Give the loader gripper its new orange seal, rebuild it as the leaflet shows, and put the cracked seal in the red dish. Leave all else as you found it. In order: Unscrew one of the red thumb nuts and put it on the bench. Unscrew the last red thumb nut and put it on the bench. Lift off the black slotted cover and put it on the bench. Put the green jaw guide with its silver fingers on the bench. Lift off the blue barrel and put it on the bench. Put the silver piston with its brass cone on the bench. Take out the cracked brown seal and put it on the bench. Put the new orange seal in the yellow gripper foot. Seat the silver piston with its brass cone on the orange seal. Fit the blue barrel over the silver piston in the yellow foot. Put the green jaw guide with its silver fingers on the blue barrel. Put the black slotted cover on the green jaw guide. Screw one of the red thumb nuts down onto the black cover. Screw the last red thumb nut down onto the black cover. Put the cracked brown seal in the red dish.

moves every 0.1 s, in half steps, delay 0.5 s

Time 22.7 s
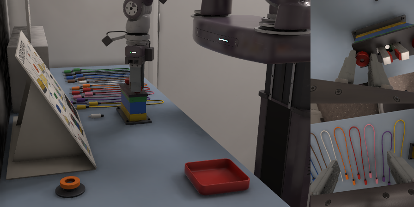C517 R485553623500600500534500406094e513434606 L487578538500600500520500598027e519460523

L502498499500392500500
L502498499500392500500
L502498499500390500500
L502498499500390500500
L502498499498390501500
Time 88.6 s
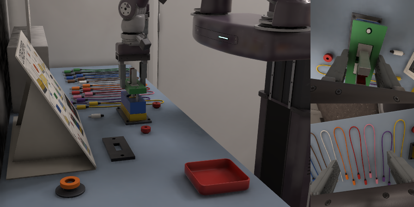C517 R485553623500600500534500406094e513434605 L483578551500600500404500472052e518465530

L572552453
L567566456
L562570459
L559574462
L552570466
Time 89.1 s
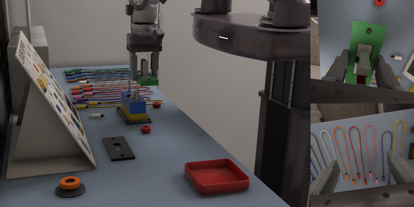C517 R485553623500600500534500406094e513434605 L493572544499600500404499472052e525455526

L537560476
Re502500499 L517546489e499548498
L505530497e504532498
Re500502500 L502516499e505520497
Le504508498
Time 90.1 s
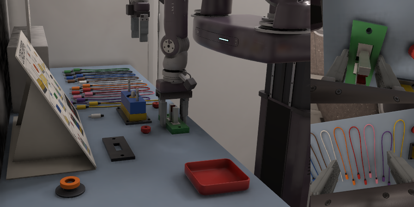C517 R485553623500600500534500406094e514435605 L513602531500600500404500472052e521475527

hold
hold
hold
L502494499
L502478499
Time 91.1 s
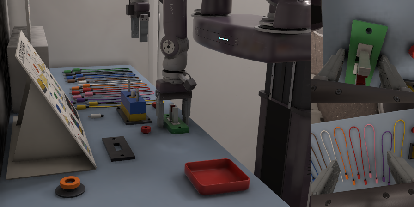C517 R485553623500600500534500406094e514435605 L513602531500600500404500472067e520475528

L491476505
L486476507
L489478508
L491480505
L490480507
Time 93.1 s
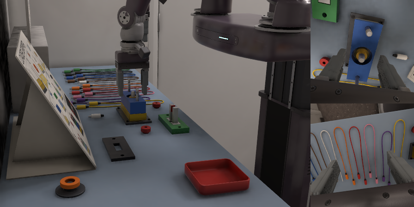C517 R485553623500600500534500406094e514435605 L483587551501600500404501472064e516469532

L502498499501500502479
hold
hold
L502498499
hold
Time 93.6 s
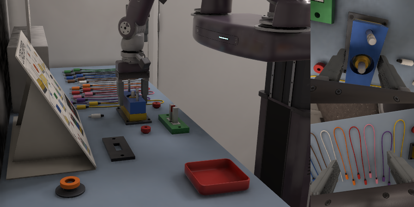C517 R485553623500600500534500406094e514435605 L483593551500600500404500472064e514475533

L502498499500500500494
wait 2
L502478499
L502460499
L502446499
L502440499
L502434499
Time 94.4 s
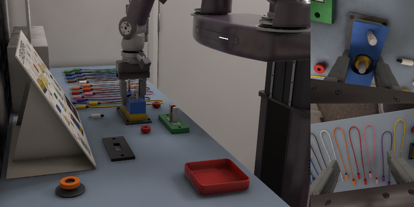C517 R485553623500600500534500406094e514435605 L483593551500600500404500472048e514475533

L504434498
L501438497
L498444492
L484462474
L469488453
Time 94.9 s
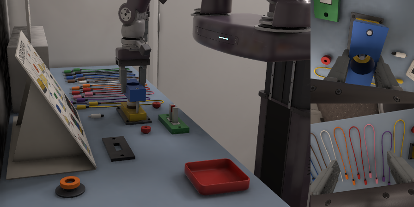C517 R485553623500600500534500406094e514435605 L483581551500600500404500472048e517467531

L459522438
L454550434
L455566436
L459574438
L461576443
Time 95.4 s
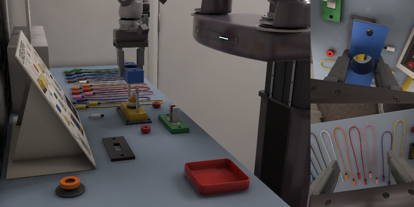C517 R485553623500600500534500406094e514435605 L480569548500600500404500472048e520457527

L466574448
L479562464
L492548484
L498532496
L503516501
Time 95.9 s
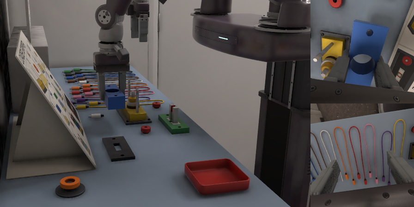C517 R484553623500600500534500406094e514435605 L468586531501600500404501472048e509470519

L503506501
hold
hold
L502496499
hold
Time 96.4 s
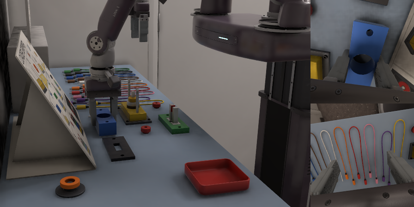C517 R485553623500600500534500406094e514435605 L464600525500600500404500472048e503485515

hold
hold
L502498499500500500516
hold
L504500498
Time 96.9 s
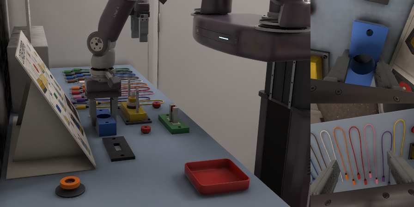C517 R485553623500600500534500406094e514435605 L464600525500600500404500472048e503485515

hold
L504498498
L504484498
L504468500
L506446503
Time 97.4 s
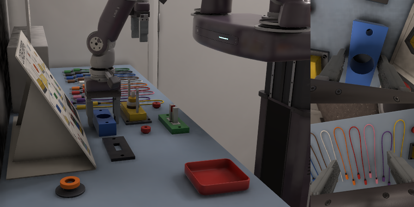C517 R485553623500600500534500406094e514435605 L463600525500600500404500472064e503485515

L510430506500500500497
L521424523
L536426542
L544434554
L547442559499500498496
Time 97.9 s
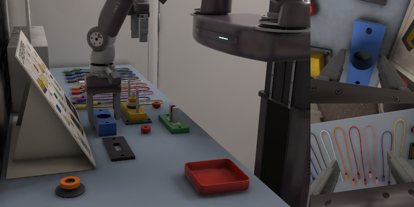C517 R485553623500600500534500406094e514435605 L464596525500600500404500472064e503482515

L550472564
L552506570
L549538563
L539558549
L522564529
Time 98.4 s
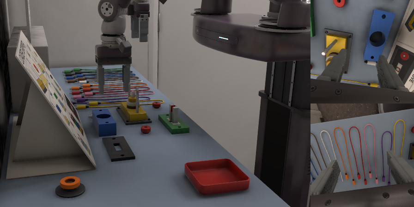C517 R485553623500600500534500406094e514435605 L471577535499600500404499472057e511466519

L510558511
L503544501
L502528499
L504512498
L504504498
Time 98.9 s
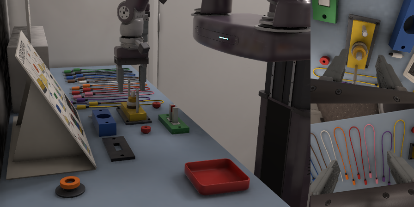C517 R485553623500600500534500406094e514435605 L482584551500600499404500472057e517467531

hold
L502498499502500499477
hold
hold
hold
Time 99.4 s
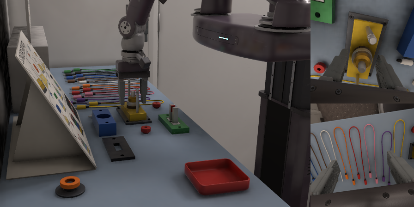C517 R485553623500600500534500406094e514435605 L483593551500600500404500472057e514475533

hold
L502498499501500502495
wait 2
L504482500
L510468502
L528472506
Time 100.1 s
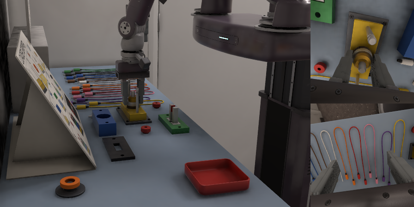C517 R485553623500600500534500406094e514435605 L483593551501600500404501472038e514475533

L550488514
L572508521
L585528523
L579538522
L566542518
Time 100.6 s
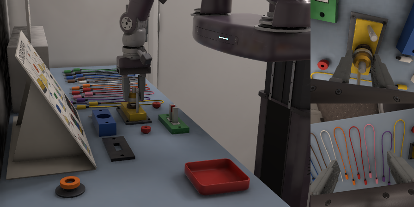C517 R484553623500600500534500406094e514435605 L484589552500600501404500472038e515472532

L540542511499502498500
L515538503
L504528498
L501518497
hold
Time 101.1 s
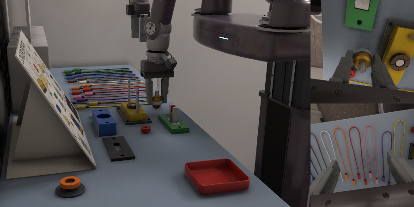C517 R485553623500600500534500406094e514435605 L503595558500600500404500472038e523471540

L502502499
hold
hold
hold
L502502499501500502517
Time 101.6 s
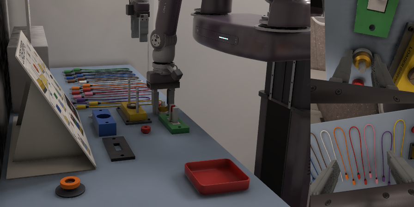C517 R485553623500600500534500406094e514435605 L506602559501600500404501473038e523478544

hold
hold
hold
L502494499
L502476499
L499456498
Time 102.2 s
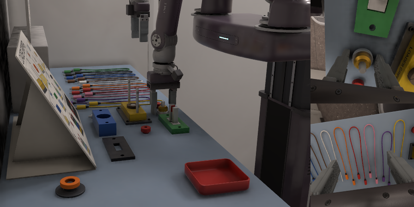C517 R485553623500600500534500406094e514435605 L506603559500600500404500473055e523479544

L490440494
L477436490499500498496
L448452482
L420474472500500500495
L412490469
L418498473
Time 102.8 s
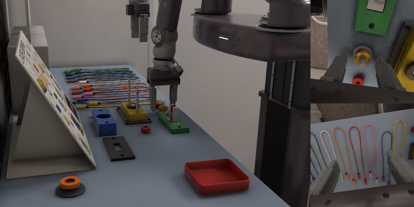C517 R485553623500600500534500406094e514435605 L506598559500600500404500473055e524474543

L448518482
L477534491
L495534498
L502524499
L504512498
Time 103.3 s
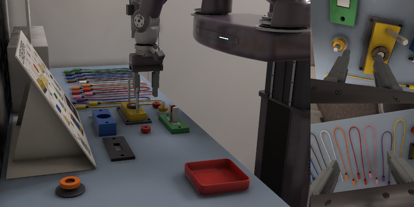C517 R485553623500600500534500406094e514435605 L490588554500600501404500473048e519469534

hold
hold
L502498499500500500486
hold
hold
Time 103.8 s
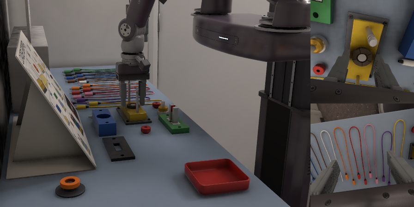C517 R485553623500600500534500406094e514435605 L483595551500600500404500473048e514477533

hold
L502498499500500500495
hold
hold
L502480499
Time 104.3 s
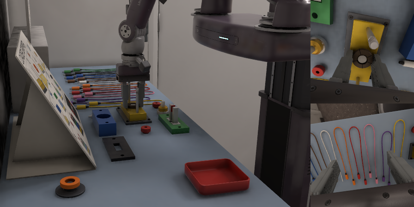C517 R485553623500600500534500406094e514435605 L483595551501600500404501473038e514477533

L502458499
L502446499
L504442498
L502440499
L504440495
L508446480
L514458461
L523478432
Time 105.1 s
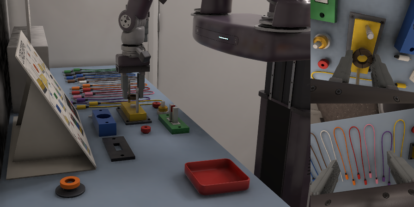C517 R485553623500600500534500406094e514435605 L483586551500600500404500473038e516471532

L530496406
L531514396
L531530396
L531544400
L530554406
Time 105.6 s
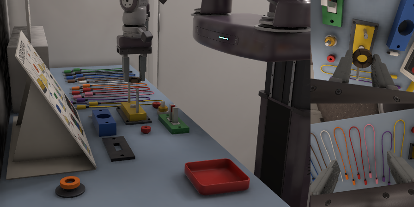C517 R485553623500600500534500406094e514435605 L485573546500600500404500473038e520459527

L529558408
L529558408
L530558410
L527558418
L517554446
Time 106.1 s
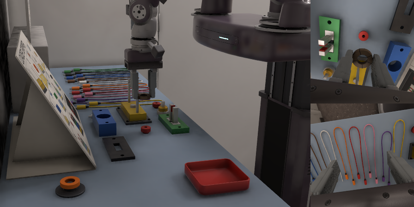C517 R485553623500600500534500406094e514435605 L493580519501600501404501473038e518457513

Re502500499 L509548475e474544480
L503534494e478532493
L500522500501498502500e488522499
L502510499e494510501
Le497504499
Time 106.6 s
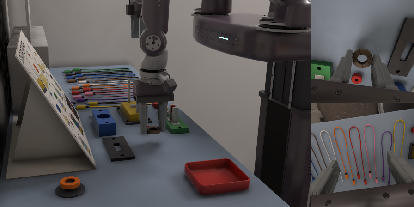C517 R485553623500600500534500406094e514435605 L500596496501600500404501473038e511468498

hold
hold
hold
L501500497500500500517
hold
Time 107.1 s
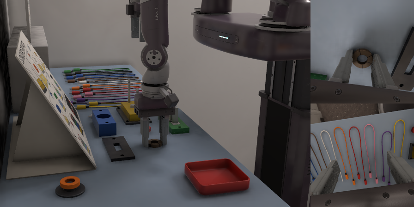C517 R485553623500600500534500406094e514435605 L500603495500600500404500472038e507475495

hold
hold
L503494501
L502478499
L500460496e518464495
L488444477e526452482
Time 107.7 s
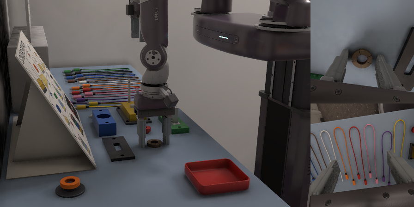C517 R485553623500600500534500406094e514435605 L500603495501600500404501472055e507475495

L472438456e526450464
L459440438e522456455
L450446427
L448448423
L447448424
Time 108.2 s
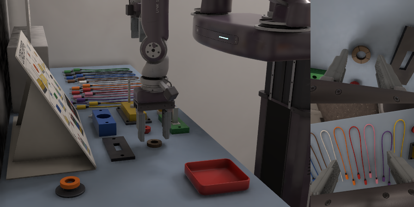C517 R484553623500600500534500406094e514435605 L499597494500600500404500472055e509471495

L447448424
L449448425
L449448425
L449448425498500501500
L450450427
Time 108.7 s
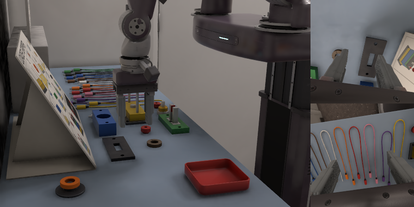C517 R485553623500600500534500406094e514435605 L487582476500600501404500472055e514461484

L453456432
L456472437
L457488439498500501497
L459504438498500501497
L459516438
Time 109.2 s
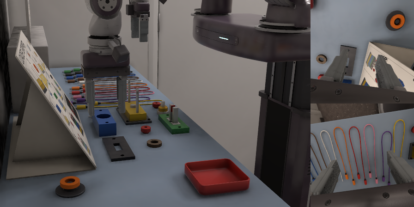C517 R485553623500600500534500406094e514435605 L472568456500600501404500472055e516458474

L471546457
L487578480
L497594495
L501594502
L502574504
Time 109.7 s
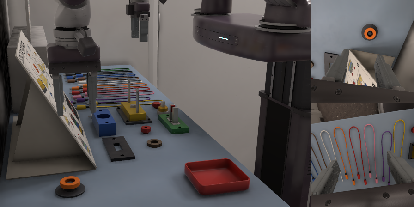C517 R485553623500600500534500406094e514435605 L460564439501600500404501473052e512466465

L501552502
L501526502
L503508501
hold
hold
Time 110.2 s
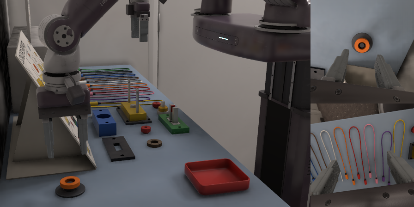C517 R485553623500600500534500406094e515435605 L457585435501600500404501472052e507485461

hold
hold
hold
L504498503
hold
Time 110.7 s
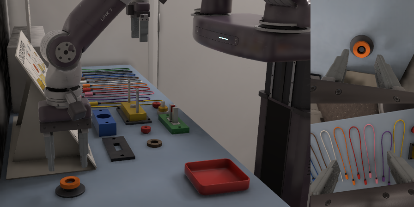C517 R485553623500600500534500406094e514435605 L457590435500600500404500472052e506490460

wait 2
L503512496
L504526495
L504532495
L503530496
L504524498
L502516499
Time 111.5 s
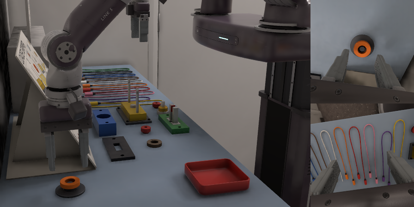C517 R485553623500600500534500406094e514435605 L457590435500600500404500472052e506490461

L502506499
hold
hold
L502498499500500500489
hold
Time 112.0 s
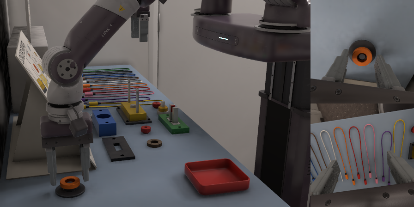C517 R485553623500600500534500406094e514435605 L458598434500600500404500472052e506497460

hold
L501498502
L501498502501500502495
hold
L502498499500500500500
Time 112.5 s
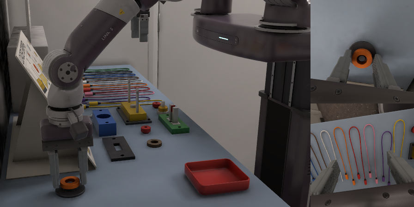C517 R485553623500600500534500406094e514435605 L458599434500600500404500472041e506498460

hold
L503498501
hold
hold
L505480502
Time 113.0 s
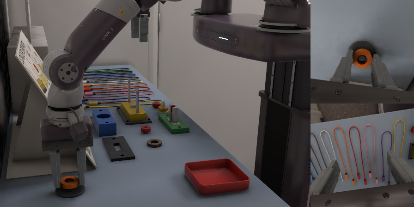C517 R485553623500600500534500406094e514435605 L458599434500600500404500472037e506498460

L511460503
L526442511
L543430522
L556426534
L565432547
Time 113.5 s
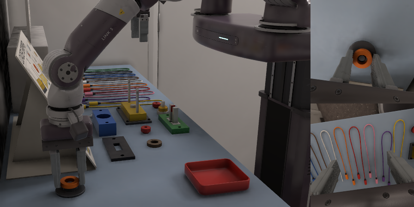C517 R485553623500600500534500406094e514435605 L458599434500600500404500472037e506498460

L567454567
L562478587
L554490598
L546492605
L539492608
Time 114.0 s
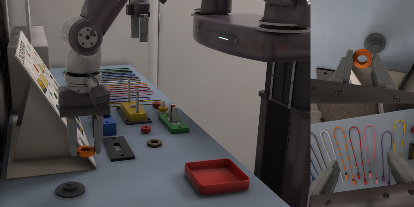C517 R485553623500600500534500406094e514435605 L467582440499600499404499472037e510477462

L533492609
L524492610
L519494610
L514494612
L511492612
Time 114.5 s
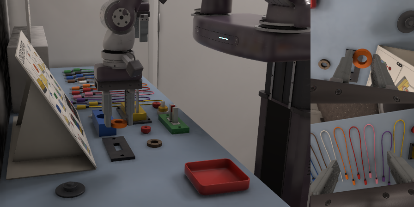C517 R485553623500600500534500406094e514435605 L481577464499600499404499472037e516460475

L508492613
L505492613
L502492612
L499492614
L497494610
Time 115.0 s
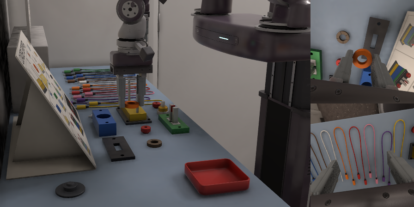C517 R485553623500600500534500406094e514435605 L485575494500600499404500472037e517455493

L495494611
L494496609
L492502606
L494526580
L497552551
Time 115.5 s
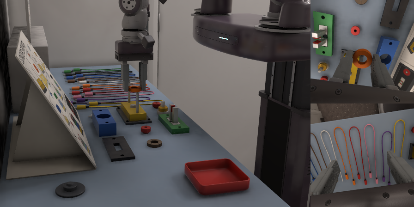C517 R485553623500600500534500406094e514435605 L485573524500600499404500472037e519455513

L500570522
L501578506
L502560499
L502538499
L503518501
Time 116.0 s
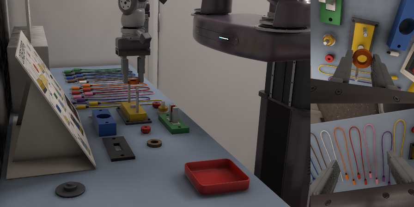C517 R485553623500600500534500406094e514435605 L483577550501600499404500472037e519461528

hold
hold
hold
L502500499
L501504497
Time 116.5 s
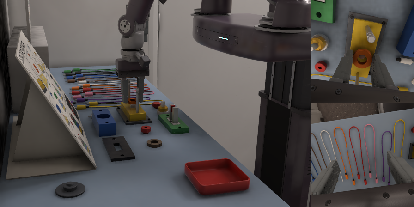C517 R485553623500600500534500406094e514435605 L483592551501600500404501472037e515475533

L501506497
L504510498
L504512498
L502512499
L502508499
hold
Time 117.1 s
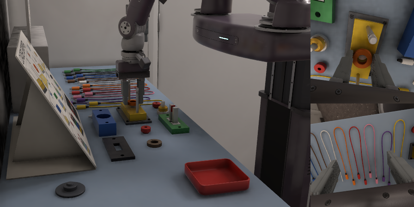C517 R485553623500600500534500406094e514435605 L483593551500600500404500472037e515476533

hold
hold
L500498500500500500515
hold
L502498499
